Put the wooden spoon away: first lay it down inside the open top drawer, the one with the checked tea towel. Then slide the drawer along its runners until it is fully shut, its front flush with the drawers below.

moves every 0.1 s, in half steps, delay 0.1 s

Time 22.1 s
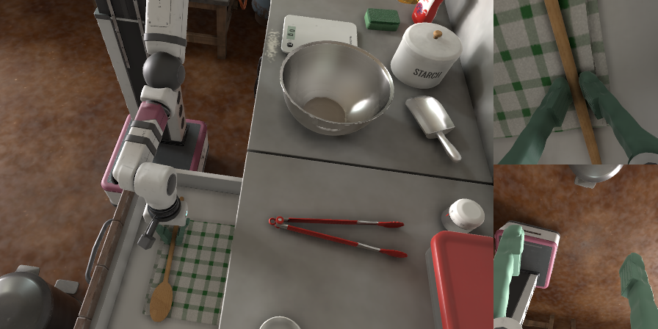C558 R348680337500600500401500513100e360629397 L469709324504598482400506507010e465640393

hold
hold
hold
hold
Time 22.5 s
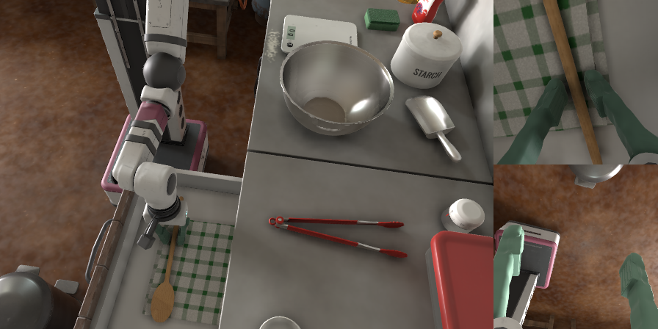C558 R348680337500600500401500513100e360629397 L469708324504598482400506507024e465640394

hold
hold
L500500502
hold
hold
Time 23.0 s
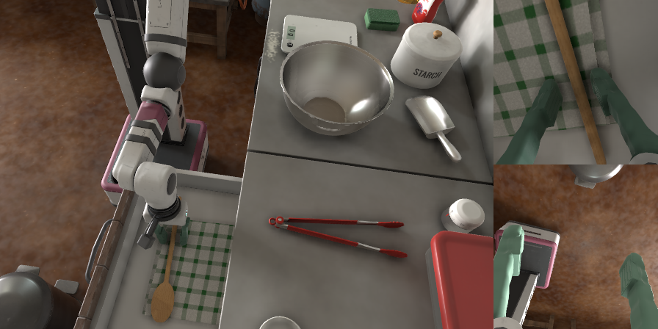C558 R348680337500600500401500513100e360629397 L469708325504598482400506507032e465640394

hold
L500474500
L500444500
L502420499501500502500
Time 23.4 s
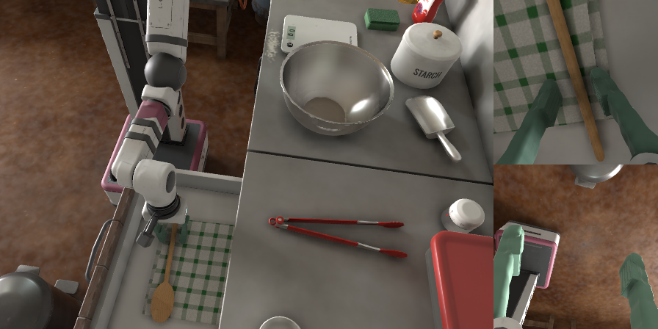C558 R348680337500600500401500513100e360629397 L469704325504598482400506507032e465641395

L500406500505498505468
L481406504505498505500
L455418506504500507500
L428448509506500508500
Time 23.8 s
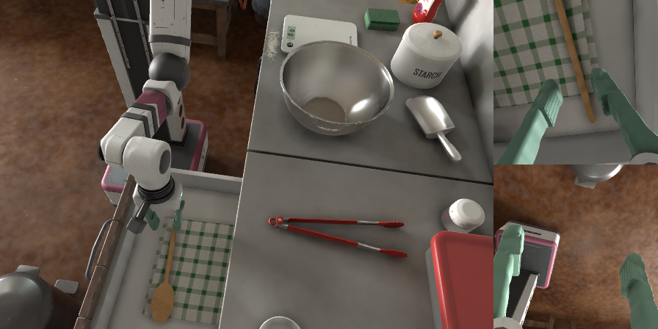C558 R349680337500600500401500513100e360629397 L467685325501599484400502506032e467641394

L404476514511498507500
L395492516511498507500
L395498516509500506500
L397500517509500506500
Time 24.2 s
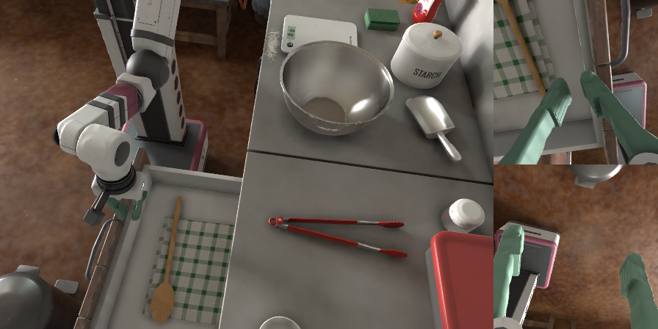C558 R348680337500600500401500513100e360629397 L446680328496599491400496505008e457638393

L398502515508500508500
L402514514506498508500
L411532512502498507500
L435562505496498507500
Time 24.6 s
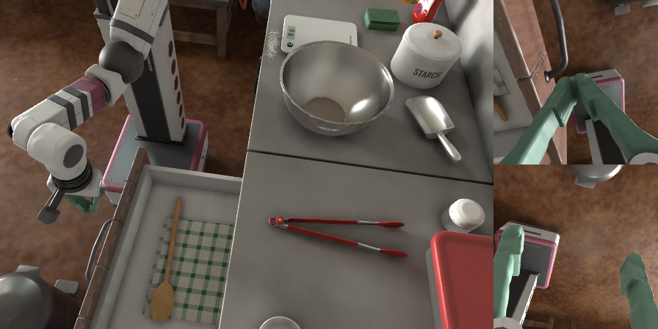C558 R348680337500600500401500513100e360629397 L424682331491600496400491504000e444633393

L462584497489498510500
L483586494486498509500
L498576493486498507500
L510558494
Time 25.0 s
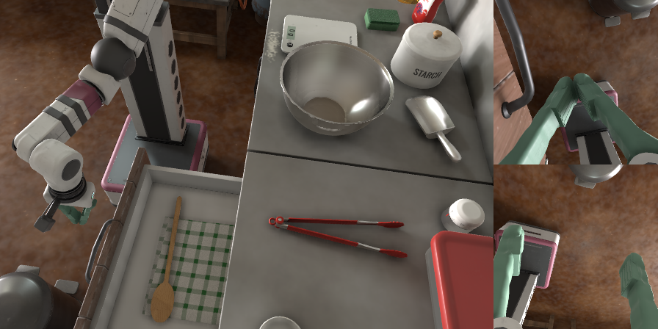C558 R348680337500600500401500513100e360629397 L416697331487599491401487503000e440633395

L515538495
L513518497
hold
hold
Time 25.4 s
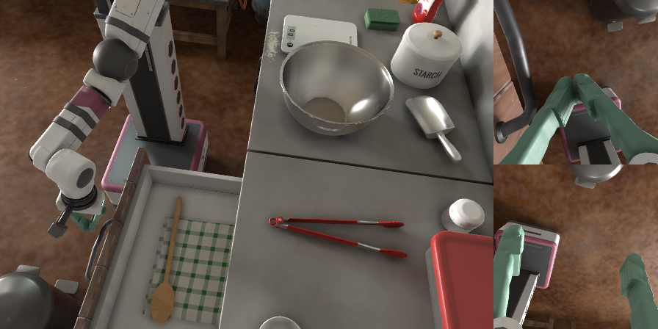C558 R348680337500600500401500513100e360629397 L419706331485598488401485503000e441633394

L500500500
hold
hold
L511500498498498500500
L521502497499500498500
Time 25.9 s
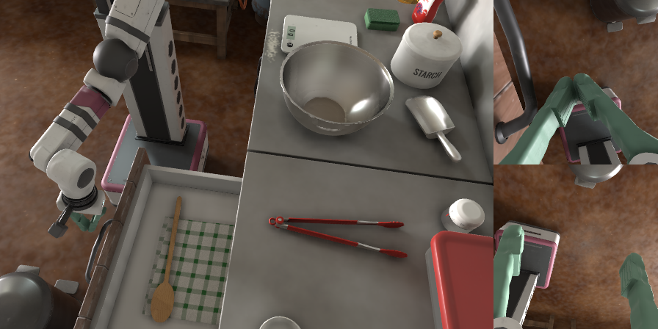C558 R348680337500600500401500513100e360629397 L418706330485598487401485503000e441633394

L528502496499500496500
L534500496498500493500
L549502493496500491500
L574504491497500487500
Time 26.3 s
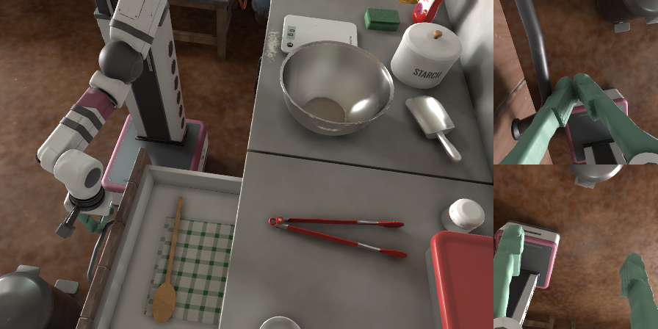C558 R348680337500600500401500513100e360629397 L424706330489598485401489504000e443635395

L596504486495500485500
L610504485494500484500
L617506483492500482500
L615506484494500480500
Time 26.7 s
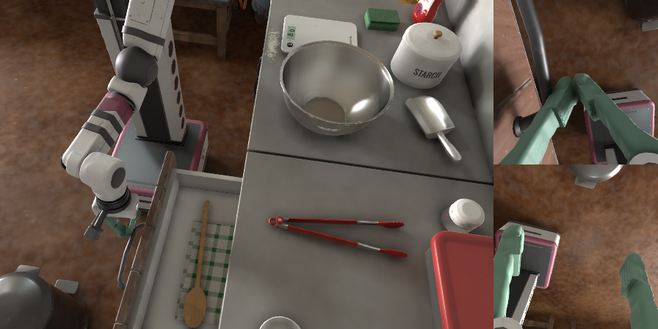C558 R348680337500600500401500513100e360629397 L444707327499598481400500504000e450639396

L612506486494500482500
L610506485494500482500
L610506485494500482500
L609506485494500482500
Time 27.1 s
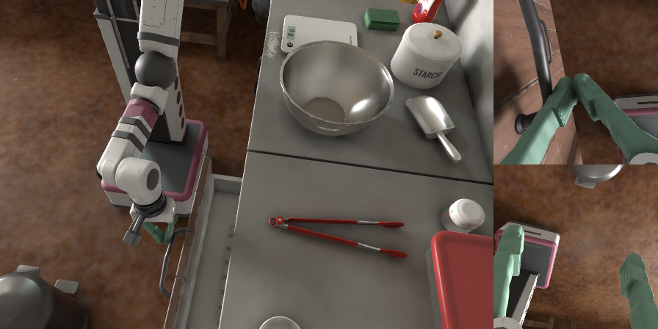C558 R348680337500600500401500513100e360629397 L467708324513596477401514504000e460642396

L602506485494500482500
L592506487495500485500
L577504490495500488500
L562502492496500491500
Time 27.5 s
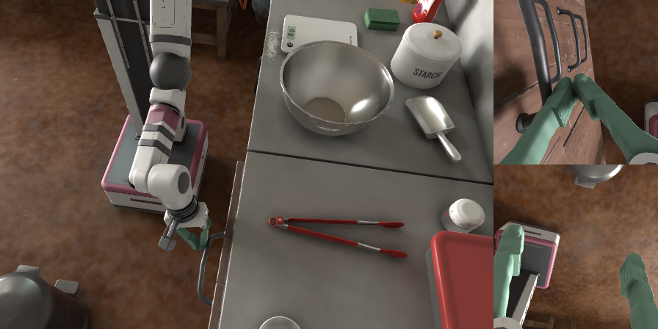C558 R348680337500600500401500513100e360629397 L488709321524593473404526503000e468641394

L544500496498500493500
L532500497498500493500
L521500497
L513500497499500498500
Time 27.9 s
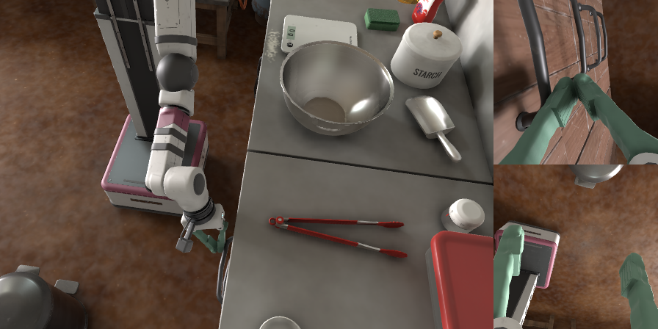C558 R349680337500600500401500513100e360629397 L497709320529591471405531503000e472640393

hold
R500500500
hold
L500500500
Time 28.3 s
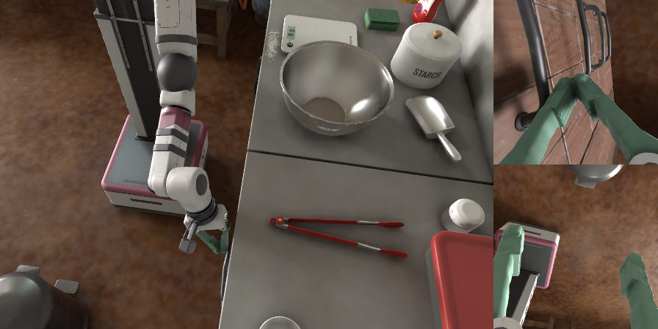C558 R348680337500600500401500513100e360629397 L498709320530591470405532503000e472639393

hold
L498500500
L477498503
L453498507500500500540
L432490510500500500540
L417478511500500500540
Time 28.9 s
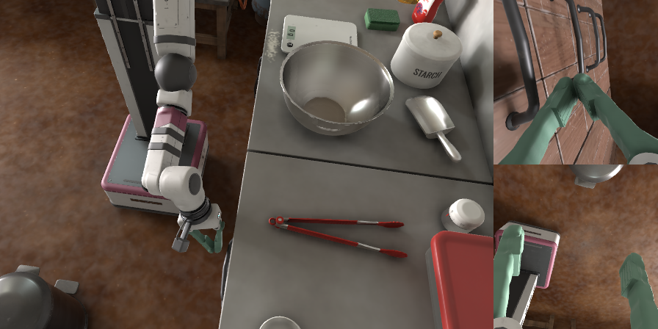C558 R349680337500600500401500513100e360629397 L495709320530591470405532503000e470641394

L419470512500500500540
L428470509500500500540
L445474507500500500540
L464480504502498500540
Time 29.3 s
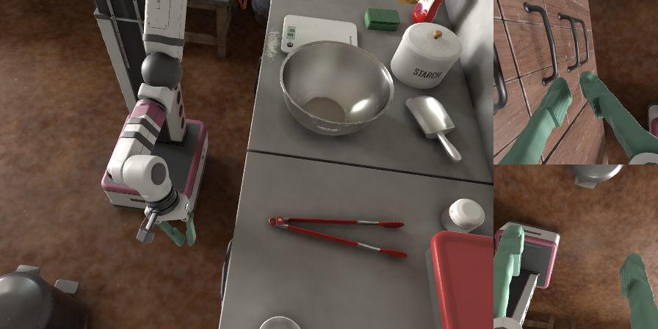C558 R348680337500600500401500513100e360629397 L476703322530591470405532503015e461644399

L483490502502498500540
R500500500 L494496501500500500540
L500500502500502500538
hold
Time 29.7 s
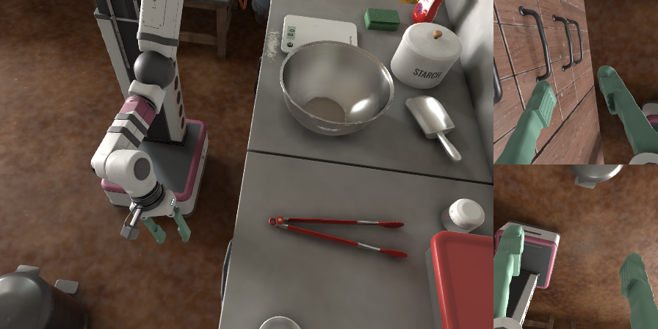C558 R349680337500600500401500513100e360629397 L471700323530591470405532502051e458644399

hold
hold
hold
hold
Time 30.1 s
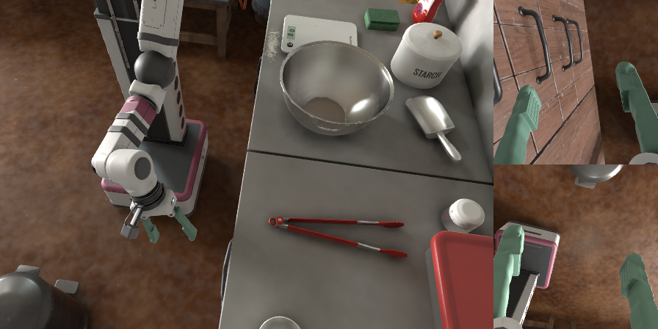C558 R348680337500600500401500513100e360629397 L471700323530591470405532503080e458644400

hold
hold
hold
hold
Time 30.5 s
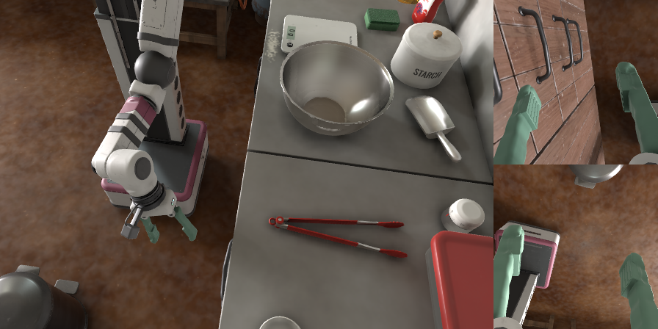C558 R348680337500600500401500513100e360629397 L471700323530591470405532503080e458644400

hold
hold
hold
hold
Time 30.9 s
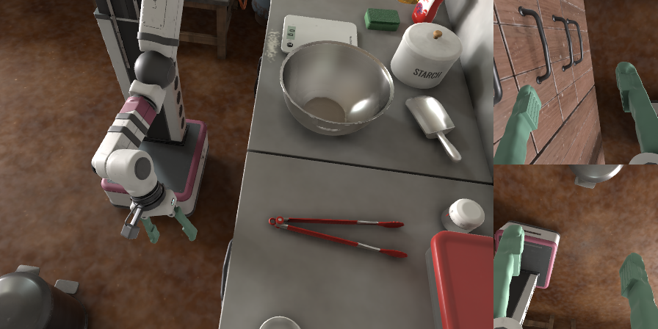C558 R348680337500600500401500513100e360629397 L471700323530591470405532503080e458644400

done
